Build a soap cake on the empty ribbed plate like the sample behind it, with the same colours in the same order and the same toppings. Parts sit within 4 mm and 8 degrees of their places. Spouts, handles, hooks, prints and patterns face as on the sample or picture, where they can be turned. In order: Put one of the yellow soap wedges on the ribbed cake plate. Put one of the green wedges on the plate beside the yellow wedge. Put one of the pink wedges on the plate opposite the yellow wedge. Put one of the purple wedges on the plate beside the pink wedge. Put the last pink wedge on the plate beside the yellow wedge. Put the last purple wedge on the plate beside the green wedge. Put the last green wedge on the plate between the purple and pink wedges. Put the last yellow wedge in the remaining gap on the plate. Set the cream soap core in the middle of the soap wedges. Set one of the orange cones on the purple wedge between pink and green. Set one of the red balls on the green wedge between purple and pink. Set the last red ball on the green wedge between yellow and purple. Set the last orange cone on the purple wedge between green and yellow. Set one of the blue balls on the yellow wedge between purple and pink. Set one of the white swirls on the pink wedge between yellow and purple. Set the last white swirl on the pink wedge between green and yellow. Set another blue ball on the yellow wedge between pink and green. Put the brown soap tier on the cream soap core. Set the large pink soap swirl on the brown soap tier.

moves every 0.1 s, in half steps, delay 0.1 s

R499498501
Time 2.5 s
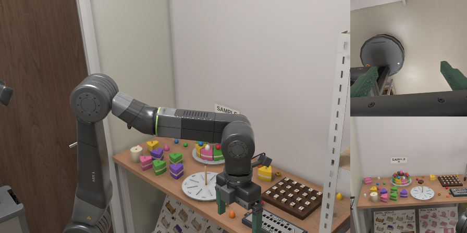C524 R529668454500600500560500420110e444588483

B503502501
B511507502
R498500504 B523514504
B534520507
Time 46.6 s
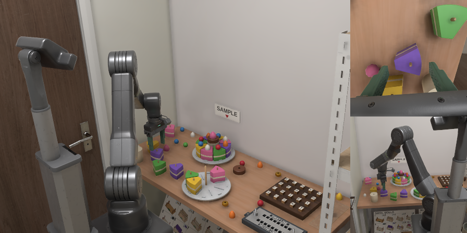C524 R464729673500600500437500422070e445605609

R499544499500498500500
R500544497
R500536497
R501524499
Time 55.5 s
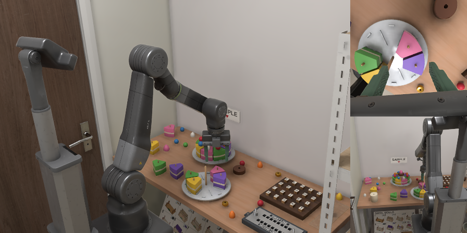C524 R529714614500600503600500495070e470593575

R459480599503474500500
R458492601504476502500
R458500601504476502500
R458506601504474502500
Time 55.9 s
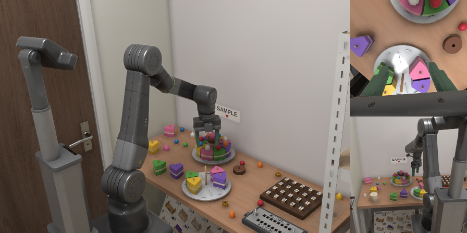C524 R520708635500600505599500514070e466594581

R458510601504474502500
R459512599504474502500
R459516599504474502500
R458518598504474502500
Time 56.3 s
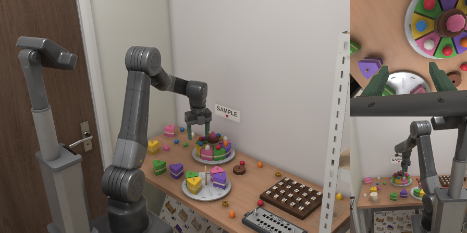C524 R512710657498600506595500533070e466599593

R458520598506476503500
R458520598506476503500
R459522597504474502500
R458522595504474502500
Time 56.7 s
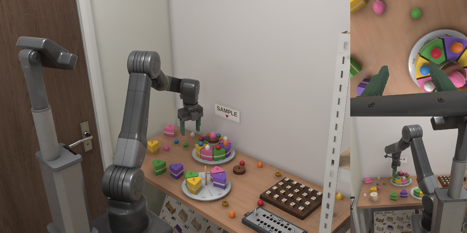C524 R503715679495600508587501550070e465607607

R459522597504474502500
R459522597506474503500
R459524597506476503500
R459522597504476502500
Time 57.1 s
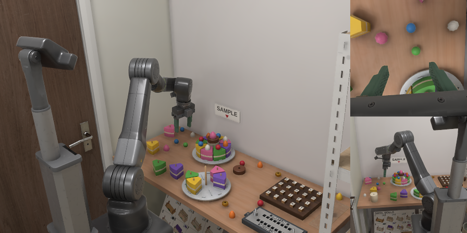C524 R494720700492599509575500566070e463618621

R457522597503474503500
R458522595503474503500
R461520592503476503500
R464514587503478503500
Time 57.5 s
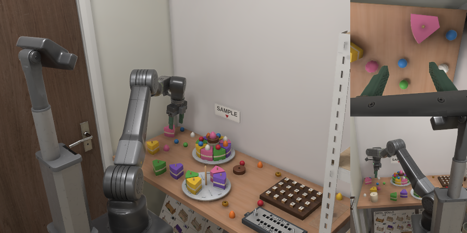C524 R485725722488599509562501579070e460634635

R471510569503482503500
R480504549504486502500
R488498525
hold
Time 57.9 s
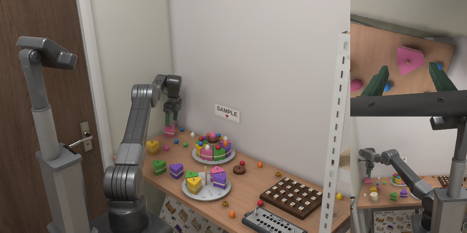C524 R479728737485599508550500587070e458653645

hold
R500498497
R500502497
R497514497500496500500
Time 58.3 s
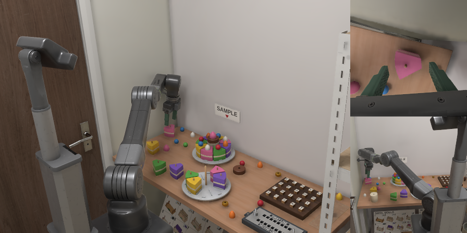C524 R479728738485599509549500587070e458654646

R497528497500494500500
R497542497
R499546496
R500536497
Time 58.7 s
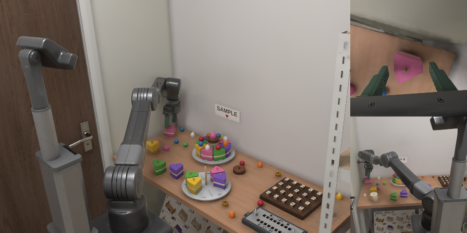C524 R478734738485599508547500588070e458657647

R500522497
R500510497
hold
hold
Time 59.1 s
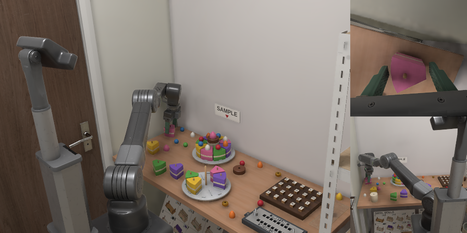C524 R478740738485599508547500588070e458659648

R500498497500500500460
R500498497500500500460
R500498497500500500460
R500498497501500501460
R500498497501500501490
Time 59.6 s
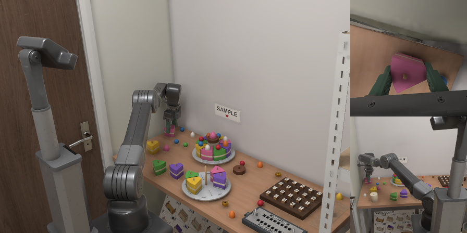C524 R478740738485599508547500588053e458659648

R499498496500500500490
R499498496500500500490
hold
hold
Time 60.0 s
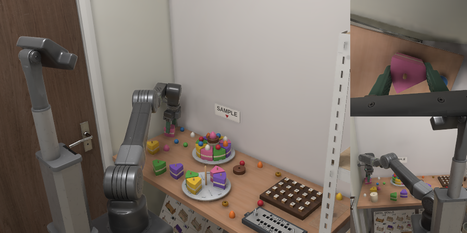C524 R478740738485598508547500588053e458659648

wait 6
R503478489500498500500
R506458475
R513442449501496499500
R517442423500496500500
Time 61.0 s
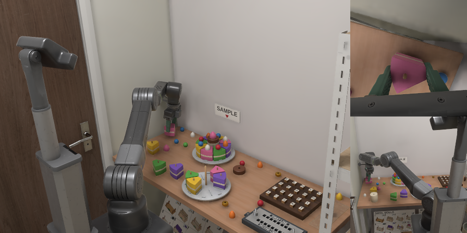C524 R479736736484598508546500589053e458654646

R522446407500494500500
R525452402500494500500
R525456399500494500500
R527458397499494499500
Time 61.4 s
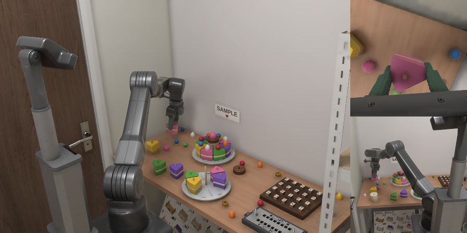C524 R483726718484598508543499590053e460632634

R527462397497494500500
R525464396499494501500
R527466395500494500500
R527466395500494500500
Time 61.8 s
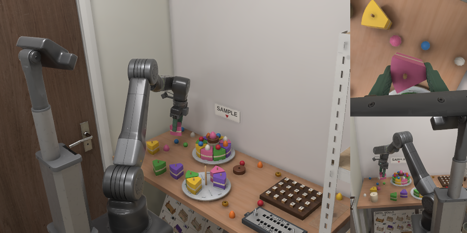C524 R489718697484598507539500592053e462616619

R527468395500494500500
R527470395497494500500
R527472395497494500500
R527474395500494500500
